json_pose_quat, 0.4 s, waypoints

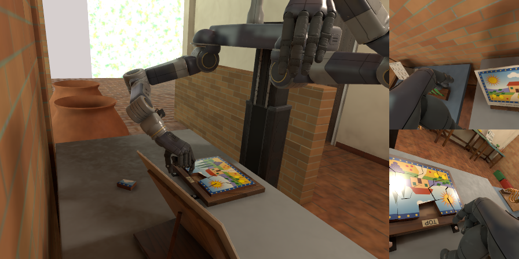R 370 52 68, -7 7 -99, -62 78 10, 33, tips 15 13 124, 15 80 126, 6 43 74, -10 40 66, -22 39 59. L 402 410 443, 0 0 -100, -87 -50 0, 96, tips 15 12 123, 21 -106 124, 4 -106 125, -13 -107 122, -28 -104 102. Base. Camera 829 689 475, -59 -74 -32, -79 61 6
{"right": {"position": [0.370, 0.052, 0.068], "rotation": [0.022, 0.329, -0.943, -0.045], "gripper": 0.033, "thumb": [0.015, 0.013, 0.124], "index": [0.015, 0.080, 0.126], "middle": [0.006, 0.043, 0.074], "ring": [-0.010, 0.040, 0.066], "little": [-0.022, 0.039, 0.059]}, "left": {"position": [0.402, 0.410, 0.443], "rotation": [0.000, 0.866, -0.500, 0.002], "gripper": 0.096, "thumb": [0.015, 0.012, 0.123], "index": [0.021, -0.106, 0.124], "middle": [0.004, -0.106, 0.125], "ring": [-0.013, -0.107, 0.122], "little": [-0.028, -0.104, 0.102]}, "base": [0.000, 0.000, 0.000]}

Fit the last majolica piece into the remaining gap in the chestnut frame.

{"right": {"position": [0.425, 0.009, 0.068], "rotation": [0.004, 0.023, -0.999, -0.032], "thumb": [0.015, 0.014, 0.124], "index": [0.014, 0.079, 0.126], "middle": [0.007, 0.043, 0.072], "little": [-0.021, 0.039, 0.058]}, "left": {"position": [0.402, 0.411, 0.443]}, "base": [0.001, -0.001, 0.001]}
